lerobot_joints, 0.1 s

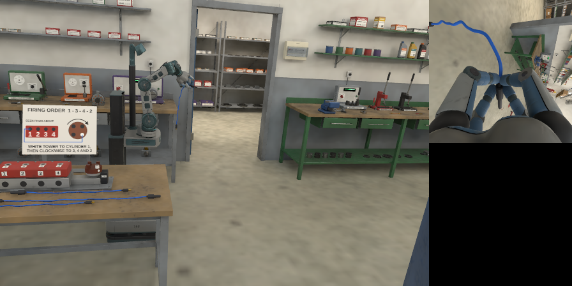R joints 80 -84 -15 81 -62 54 74, 401 63 501, 55 57 -62, 81 -19 55, 12, tips 0 -15 153, 10 0 152, 0 17 154, -22 0 156. Torso joints 573. Base. Camera 177 -2615 870, 16 94 -30, 99 -15 7
{"j1.pos": 79.9, "j2.pos": -84.2, "j3.pos": -15.4, "j4.pos": 80.7, "j5.pos": -62.0, "j6.pos": 53.7, "j7.pos": 74.0, "grip.pos": 8, "thumb_x.pos": 0.0, "thumb_y.pos": -14.6, "thumb_z.pos": 152.9, "index_x.pos": 10.1, "index_y.pos": 0.0, "index_z.pos": 152.0, "middle_x.pos": 0.0, "middle_y.pos": 16.9, "middle_z.pos": 154.1, "ring_x.pos": -22.4, "ring_y.pos": 0.0, "ring_z.pos": 156.1, "t1.pos": 573.0, "forward.pos": 0.0, "left.pos": 0.0, "turn_left.pos": 0.0}

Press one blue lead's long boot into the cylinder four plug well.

{"j1.pos": 80.0, "j2.pos": -84.1, "j3.pos": -15.3, "j4.pos": 80.6, "j5.pos": -62.2, "j6.pos": 53.7, "j7.pos": 74.1, "grip.pos": 0, "thumb_x.pos": 0.0, "thumb_y.pos": 4.0, "thumb_z.pos": 141.6, "index_x.pos": -16.1, "index_y.pos": 0.0, "index_z.pos": 131.4, "middle_x.pos": 0.0, "middle_y.pos": -15.1, "middle_z.pos": 130.5, "ring_x.pos": 14.4, "ring_y.pos": 0.0, "ring_z.pos": 130.9, "t1.pos": 573.1, "forward.pos": 8.8, "left.pos": 0.0, "turn_left.pos": 0.1}
